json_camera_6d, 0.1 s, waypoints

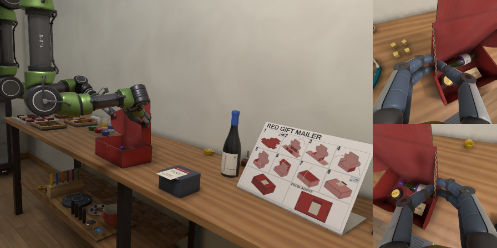R -199 -1 1342, 24 53 82, 93 12 -35, 0, tips 0 -6 144, 12 10 146, -12 9 144. L -382 -48 1526, 68 63 38, 32 20 -92, 0, tips 0 8 142, 12 -8 144, -12 -7 144. Base. Camera 463, 7 -98 -19
{"right": {"position": [-0.199, -0.001, 1.342], "rotation": [0.282, -0.842, 0.460, 0.930, 0.122, -0.347], "gripper": 0.000, "thumb": [0.000, -0.006, 0.144], "index": [0.012, 0.010, 0.146], "middle": [-0.012, 0.009, 0.144]}, "left": {"position": [-0.382, -0.048, 1.526], "rotation": [0.663, -0.745, 0.067, 0.322, 0.204, -0.925], "gripper": 0.000, "thumb": [0.000, 0.008, 0.142], "index": [0.012, -0.008, 0.144], "middle": [-0.012, -0.007, 0.144]}, "base": [0.000, 0.000, 0.000]}

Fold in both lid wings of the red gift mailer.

{"right": {"position": [-0.217, 0.001, 1.348], "rotation": [0.326, -0.835, 0.443, 0.901, 0.132, -0.413], "gripper": 0.000, "thumb": [0.000, 0.008, 0.136], "index": [0.012, -0.009, 0.138], "middle": [-0.012, 0.005, 0.143]}, "left": {"position": [-0.377, -0.041, 1.509], "rotation": [0.645, -0.754, 0.121, 0.396, 0.195, -0.897], "gripper": 0.000, "thumb": [0.000, -0.002, 0.138], "index": [0.012, 0.005, 0.138], "middle": [-0.012, 0.000, 0.142]}, "base": [0.000, 0.001, 0.000]}
